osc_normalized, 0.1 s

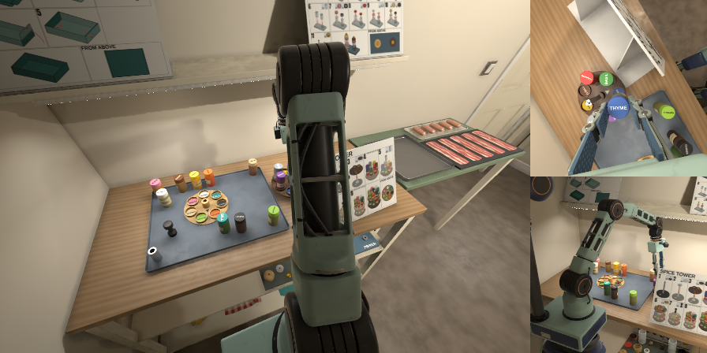R 551 -215 1071, -6 -17 -98, -95 30 1, 42. Base. Head -20 43. Camera -2 106 1576, 69 -25 -68, -35 -94 0

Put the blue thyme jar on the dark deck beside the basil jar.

[0.000, -0.018, -0.103, -0.002, 0.003, -0.019, 0.52, 0.000, 0.000, 0.000, 0.000, 0.000]
